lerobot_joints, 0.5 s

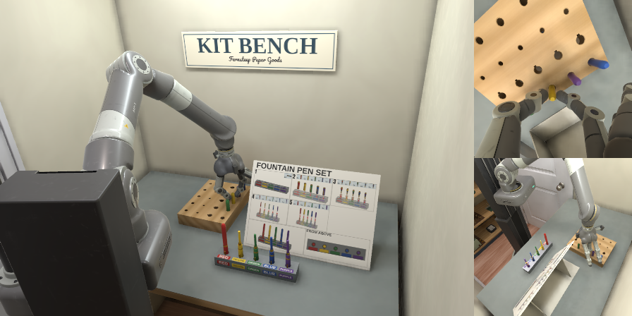R joints -9 58 -39 95 35 48 -8, 619 -205 91, 4 -6 -100, 55 -83 7, 14, tips 0 -21 176, 30 124 157, 0 16 178, -30 125 157. Torso joints 884. Base. Camera -603 -365 875, 89 10 -45, 8 -100 -6
{"j1.pos": -8.8, "j2.pos": 58.3, "j3.pos": -38.6, "j4.pos": 94.7, "j5.pos": 35.3, "j6.pos": 48.0, "j7.pos": -7.9, "grip.pos": 9, "thumb_x.pos": 0.0, "thumb_y.pos": -20.9, "thumb_z.pos": 176.2, "index_x.pos": 30.3, "index_y.pos": 124.4, "index_z.pos": 157.2, "middle_x.pos": 0.0, "middle_y.pos": 16.0, "middle_z.pos": 178.4, "ring_x.pos": -30.3, "ring_y.pos": 124.9, "ring_z.pos": 156.7, "t1.pos": 883.9, "forward.pos": 0.0, "left.pos": 0.0, "turn_left.pos": 0.0}

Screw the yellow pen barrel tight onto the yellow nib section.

{"j1.pos": -9.6, "j2.pos": 57.1, "j3.pos": -39.6, "j4.pos": 95.3, "j5.pos": 34.7, "j6.pos": 48.9, "j7.pos": -8.3, "grip.pos": 0, "thumb_x.pos": 0.0, "thumb_y.pos": -10.8, "thumb_z.pos": 172.9, "index_x.pos": 30.3, "index_y.pos": 117.4, "index_z.pos": 163.2, "middle_x.pos": 0.0, "middle_y.pos": 0.9, "middle_z.pos": 172.3, "ring_x.pos": -30.3, "ring_y.pos": 117.3, "ring_z.pos": 163.2, "t1.pos": 883.5, "forward.pos": -0.1, "left.pos": 0.0, "turn_left.pos": 0.0}
